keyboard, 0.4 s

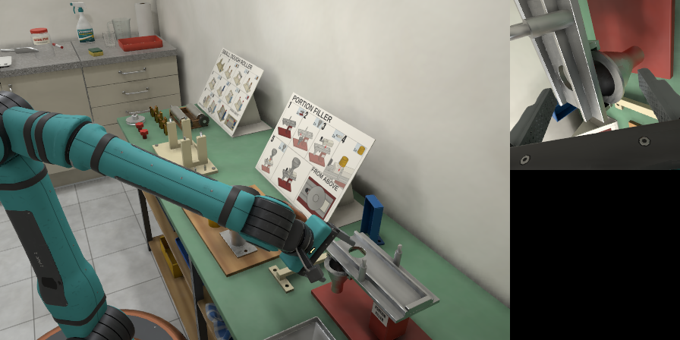R 164 611 671, 65 68 33, -61 73 -30, 90. Camera 755, 0 50 86, 100 1 0

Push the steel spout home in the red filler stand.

> d33 f3 w16
